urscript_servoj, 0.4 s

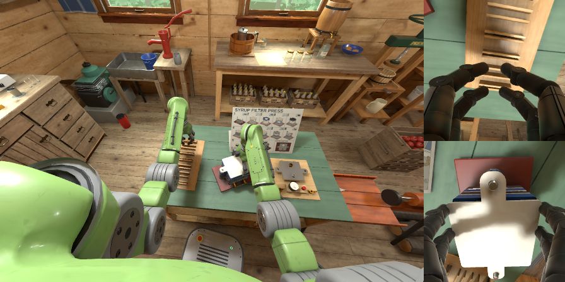R joints -19 -5 63 43 137 124 -58, 511 -47 130, 0 1 -100, -83 -56 -1, 114, tips 18 -65 148, 18 65 148, -18 65 148, -18 -65 148. L joints 10 6 50 52 53 -139 -34, 555 283 170, 0 0 -100, -23 97 0, 14, tips 18 15 146, 18 -15 146, -18 -15 147, -18 15 147. Torso joints 803. Base. Camera 106 19 841, 58 14 -80, 24 -97 0
servoj([-0.3328, -0.0939, 1.1019, 0.7453, 2.3890, 2.1710, -1.0173]) # right
rq_move(25) # right
set_thumb([0.018, -0.065, 0.148]) # right
set_index([0.018, 0.065, 0.148]) # right
set_middle([-0.018, 0.065, 0.148]) # right
set_ring([-0.018, -0.065, 0.148]) # right
servoj([0.1802, 0.1133, 0.8763, 0.9054, 0.9327, -2.4254, -0.5850]) # left
rq_move(226) # left
set_thumb([0.018, 0.015, 0.146]) # left
set_index([0.018, -0.015, 0.146]) # left
set_middle([-0.018, -0.015, 0.147]) # left
set_ring([-0.018, 0.015, 0.147]) # left
set_torso([0.803])
set_base([0.000, 0.000, 0.0000])

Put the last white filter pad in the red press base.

servoj([-0.3317, -0.0879, 1.0762, 0.7481, 2.4060, 2.1429, -1.0023]) # right
rq_move(54) # right
set_thumb([0.018, -0.041, 0.151]) # right
set_index([0.018, 0.028, 0.150]) # right
set_middle([-0.018, 0.029, 0.151]) # right
set_ring([-0.018, -0.028, 0.150]) # right
set_thumb([0.018, 0.014, 0.146]) # left
set_index([0.018, -0.016, 0.147]) # left
set_ring([-0.018, 0.014, 0.146]) # left
set_base([0.000, 0.000, 0.0002])
